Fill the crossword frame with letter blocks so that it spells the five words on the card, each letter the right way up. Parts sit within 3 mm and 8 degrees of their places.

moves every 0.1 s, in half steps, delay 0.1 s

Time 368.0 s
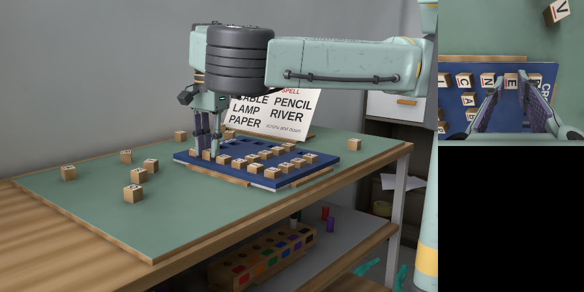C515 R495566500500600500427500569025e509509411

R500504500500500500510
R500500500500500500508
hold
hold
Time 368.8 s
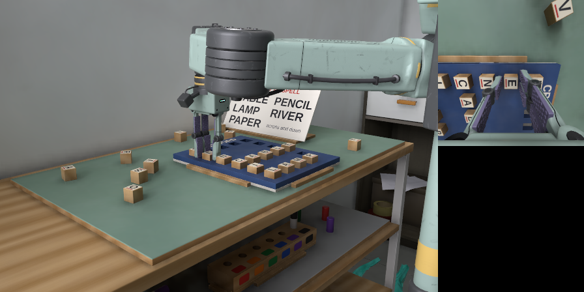C515 R495567500500600500427500569033e509509411

R487462502500504500500
R474466505500510500500
R443478511500522500500
R415494515500534500500
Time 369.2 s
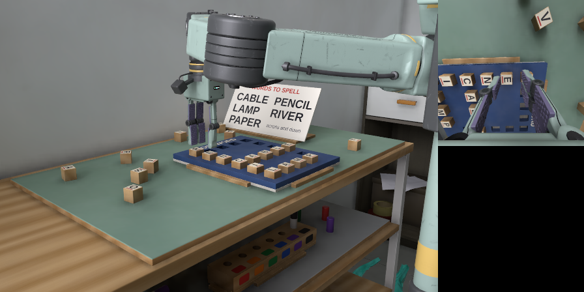C515 R491559501500600500431500573040e509505412

R393502519500540500500e490504549
R384502519499542502500e492498558
R382500520499544502500e492500571
R386504521501544502500e494506577
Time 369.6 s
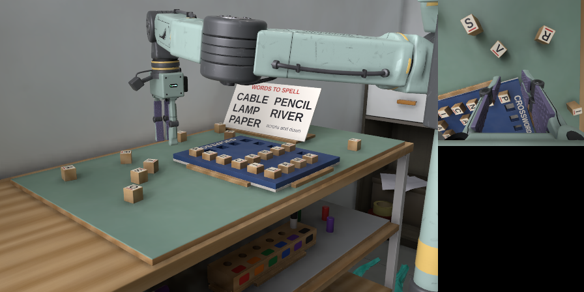C515 R468559505501600500455501589040e507506422

R390510521501542502500e499504585
R404516516501536502500e503508584
R432514512501526504500
R463512506499516504500
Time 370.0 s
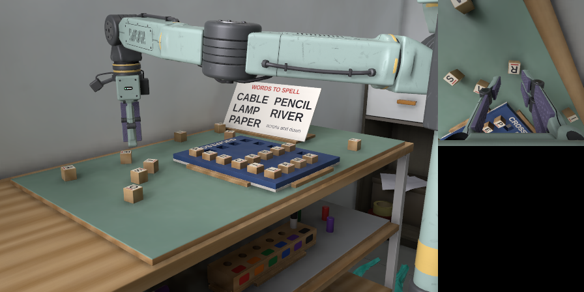C515 R447561509502600500482500598040e507507440

R485506502
R496502501
hold
hold
